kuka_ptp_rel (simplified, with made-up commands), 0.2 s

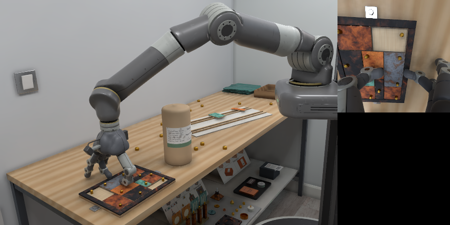R joints -41 67 -22 62 7 65 26, 678 343 19, 0 -1 -100, 90 -45 0, 46, tips 0 -36 158, 30 110 168, 0 34 160, -30 110 168. Torso joints 715. Base. Camera 268 1203 510, 24 -93 -28, -97 -23 -5

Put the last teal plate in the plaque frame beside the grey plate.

PTP_REL {A1 -0.01, A2 -0.05, A3 -0.02, A4 -0.01, A5 -0.04, A6 0.08, A7 -0.01}
GRIP(49.2)
SET_thumb({thumb_x 0.0, thumb_y 0.1, thumb_z -1.0})
SET_index({index_x 0.0, index_y 9.5, index_z -7.4})
SET_middle({middle_x 0.0, middle_y -0.9, middle_z -1.0})
SET_ring({ring_x 0.0, ring_y 9.0, ring_z -7.1})
